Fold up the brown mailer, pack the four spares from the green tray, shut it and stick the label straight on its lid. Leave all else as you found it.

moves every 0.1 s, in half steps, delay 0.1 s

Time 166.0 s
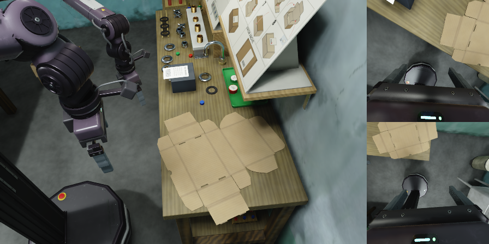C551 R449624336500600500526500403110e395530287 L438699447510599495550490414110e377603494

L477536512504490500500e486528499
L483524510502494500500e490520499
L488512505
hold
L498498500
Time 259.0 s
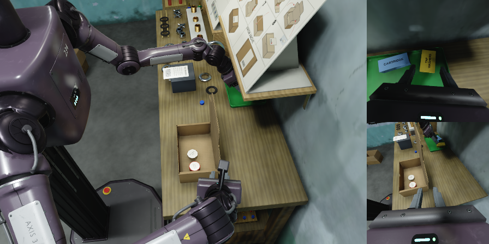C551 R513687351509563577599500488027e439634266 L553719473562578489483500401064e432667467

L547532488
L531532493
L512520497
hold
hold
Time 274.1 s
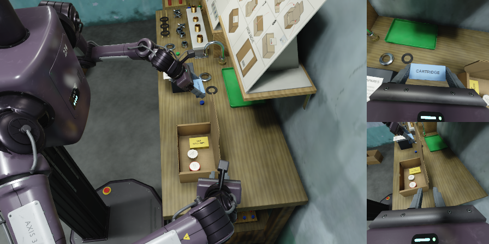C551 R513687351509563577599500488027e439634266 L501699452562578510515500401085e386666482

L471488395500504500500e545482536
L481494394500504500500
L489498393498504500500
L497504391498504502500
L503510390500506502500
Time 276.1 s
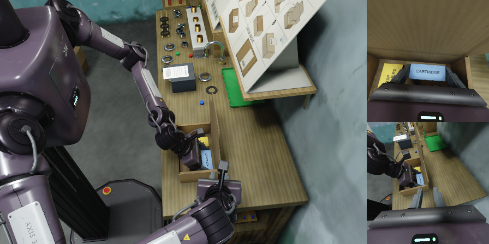C551 R513687351509563577599500488027e439634266 L508727387561579504506501400093e440662466

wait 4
L500500504
hold
hold
hold
L488472501
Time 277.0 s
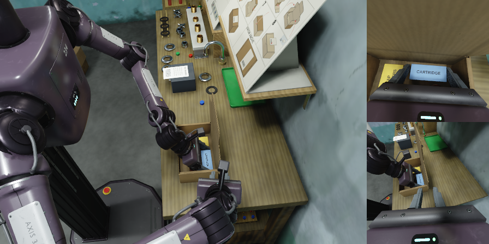C551 R513687351509563577599500488027e439634266 L508727387561579504506501400093e439662466

L478446500
L474436500
L474434502498502498460
L473434510498516496460
L472440520498530496460
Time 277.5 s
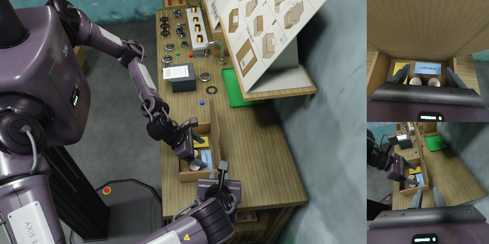C551 R513687351509563577599500488027e439634266 L502712387562578502503499400093e437662470

L475450536496534496500
L477462552494536496460
L481476563495536494461e437468577
L484486567497536494500e451446580
L486490569496536496500
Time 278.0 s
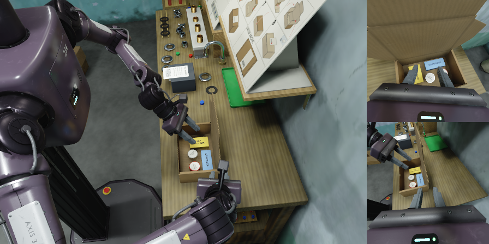C551 R513687352509563577599500488027e439635266 L496701400562575478470497405043e421658489

L484492569496536496500
L484492569496536496500
L484492569496536496500
L486490569494536496500
L490488569495536494500
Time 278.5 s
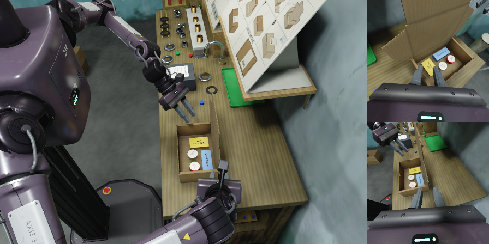C551 R513687352509563577599500488027e439634266 L492699421552571453436496423027e406632510

L496484566497536494500
L503480564496536496500
L515474559494536496500
L530468551494536496500
L543466532496536496500
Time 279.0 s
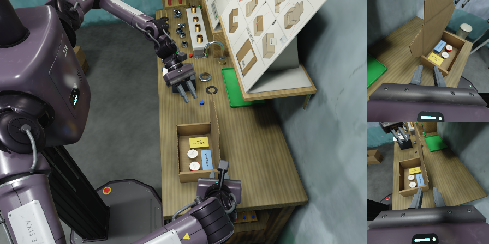C551 R513687352509563577599500488027e439634266 L496693439536566435414497449027e404622513

L555466515496536496500
L552474500496536496500
L543480492496534496500
L523488492498520496500
L504494496500506498500
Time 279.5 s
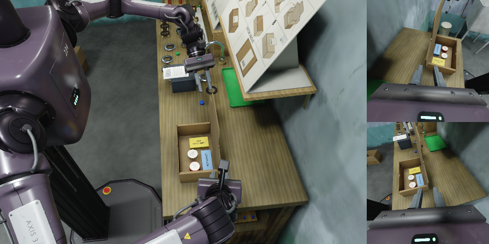C551 R514687352509563577599501488027e439634266 L509687440518563424403500477027e422630507

hold
hold
hold
hold
L500500498
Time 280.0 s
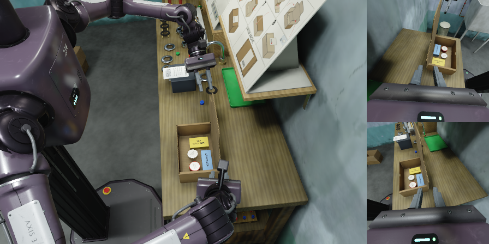C551 R513687352509563577599500488027e439634266 L508686440518563424403500477027e422630507

L498500498
L498500498
hold
hold
R498500500
Le506494499
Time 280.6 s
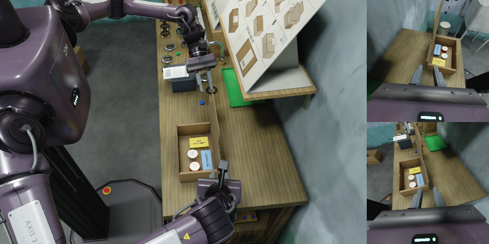C551 R513687352509563577599500488027e439634266 L508687439518563424403500477027e422630507

L496500500
Re503492506 Le506488495
Re505486508 Le509484493
R498500500e505482508 L498500500e511480491
Re505480510 Le511482491
